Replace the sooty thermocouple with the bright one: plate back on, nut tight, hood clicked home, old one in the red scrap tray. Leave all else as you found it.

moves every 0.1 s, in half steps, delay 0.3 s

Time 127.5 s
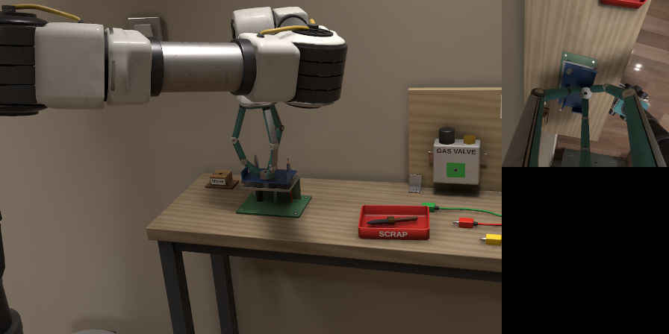C522 R496626555500600500424500435019t500484699i514508699m486508699e514553468

R498496499498652501500
R498498499498652501500
R496496499500652500500
R496496499500652500500
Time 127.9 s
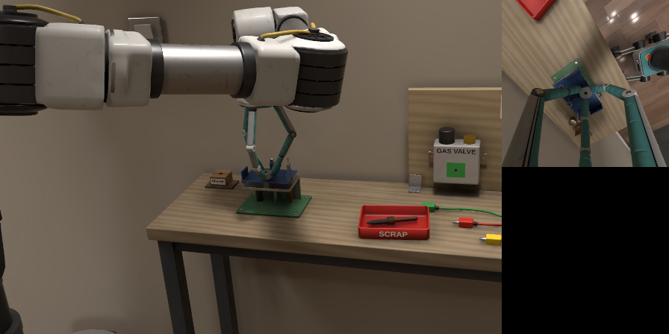C522 R497626555500600500401500512019t500484699i514508699m486508699e513554468

R496496499500646500500
R496498499500608500500
R496498499i482490493m513490495
hold
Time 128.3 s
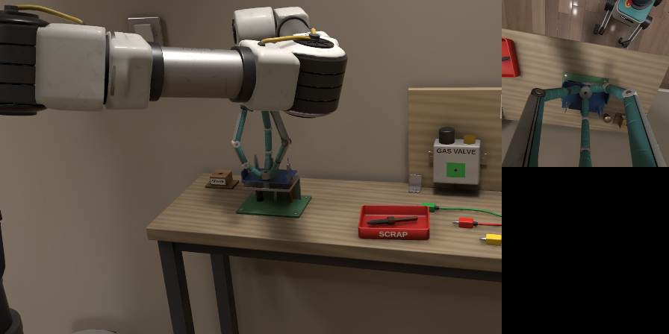C522 R497626555500600500441499580019t500484699i515507699m487508699e513556467

hold
hold
Ri483489493m515492494
Rt500507498i491494497m508496497
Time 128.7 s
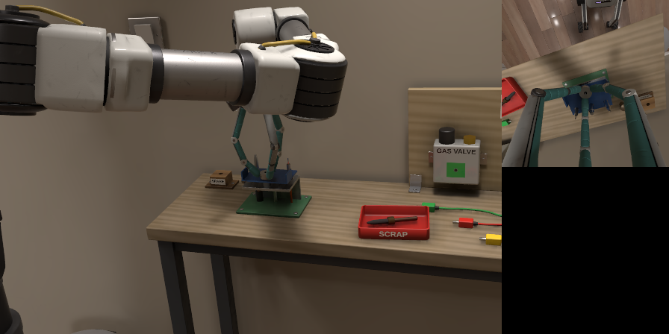C522 R497626555500600500464500593019t500484699i515508699m486507699e513557467

R496496499500498500500t500499500i500500501m500500501
R496492499500488500500i501500500m499500500
R498484499500474500500t500499500i501501500m499501500
R498482499500446500500t500499499i502501499m499501499
R498484501500412500500t500498500i502501500m498501500
R498492499499382498500t500497500i502501500m497502500
R498496501499364498500i502501500
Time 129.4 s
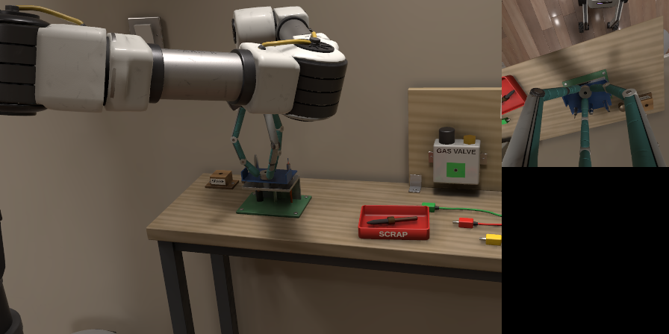C522 R496625555499600500457499590024t500482699i516509700m484508700e513556468

R498498501502358499500i501501500
R498498499502356499500
R498498499500356500500
R496496499500356500500
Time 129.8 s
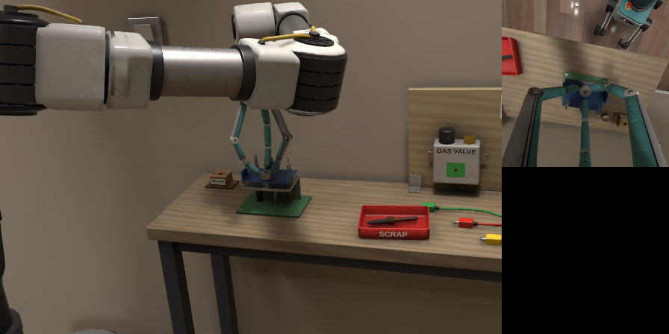C522 R497624555500600500413500549030t500479699i519510699m481510699e513554468

R496496501500356500500
R496498499502354499500t500499500
R498498499502354499500e503486497
R498498499502354499500
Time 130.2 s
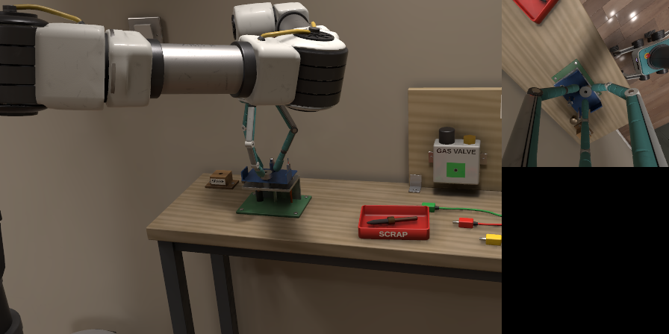C522 R497624555499600500403499474030t500479699i519510699m481510699e513553468

R498496499500356500500
R498498499500356500500
R498498499500356500500
R498498501502354499500
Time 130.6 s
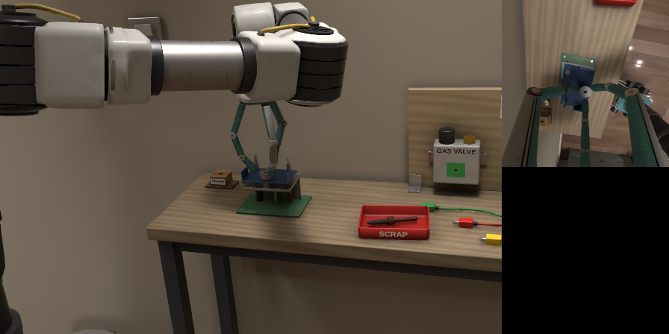C522 R497624555499600500450500413031t500478699i519510699m481510699e514551468

R496496501502354499500
R496496501502356499500
R496496499500356500500
R498498499500356500500
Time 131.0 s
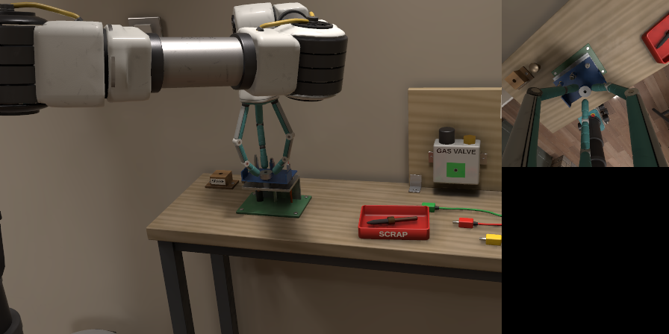C522 R497624555499600500526500403031t500478699i519510699m481510699e514550468

R498502499500370500500
R498510499500396500500
R498514499500432500500
R498510499500462500500
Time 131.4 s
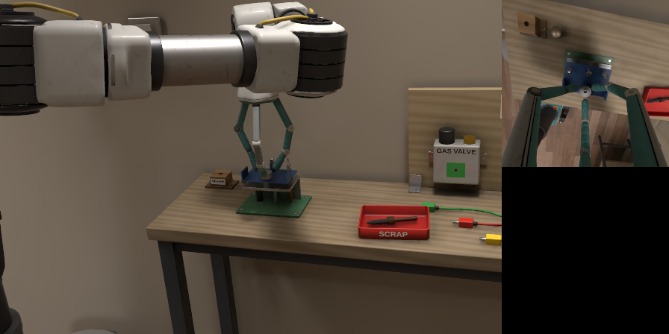C522 R497624555500600500586500450031t500478699i519510699m481510699e514549468

hold
hold
hold
hold
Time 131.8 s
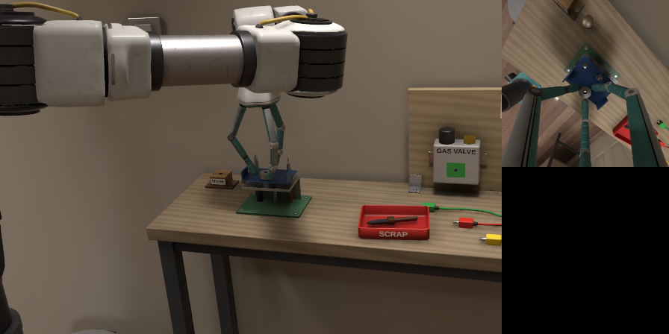C522 R497626555500600500599500486031t500478699i519510699m481510699e514549468

R496498499500502500500t500502500i498499500m503499500
Rt500504500i496498500m505498500
Ri496498500
R496498501500506500500t500504500i496498500m504498500
R496498501500538500500t500504501i500501500m500499500
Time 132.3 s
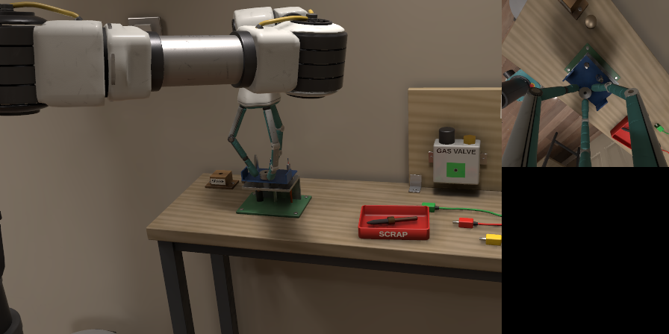C522 R496626555499600500599501487026t500480699i517509699m484509699e514549468

R496498501500574500500t500500501
R496498499500606500500t500504498i492495497m509494497
R498498499499620498500t500509496i485491495m516490494
R498496499499626498500i487492496m514492495
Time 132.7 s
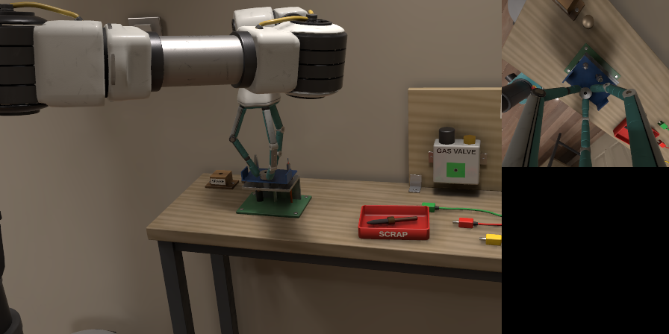C522 R496626555499600500596501472024t500483700i516510700m484510700e514549468

R498496501499628498500t500510496i485493494m515492494
R498496501500628500500i485493495e501504496
R498496501500628500500t500510497
R498496499500628500500
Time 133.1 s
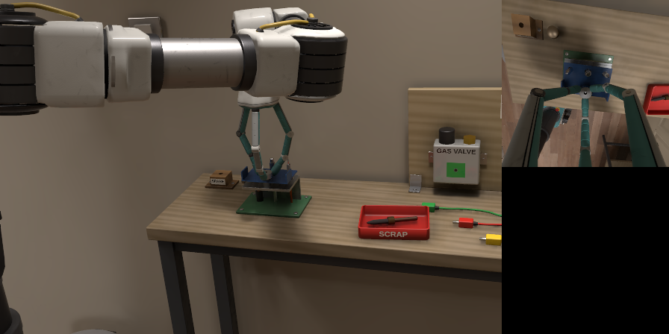C522 R496626555500600500559500419020t500484699i515508699m486508699e514551468

R498496499500628500500
R498496499500628500500
R498496499500622500500
R498496499500590500500
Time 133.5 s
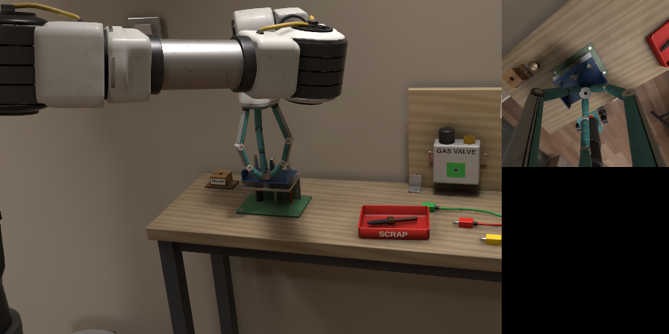C522 R496626555499600500493500400020t500484699i515508699m486508699e514551468

hold
hold
hold
Ri484494495
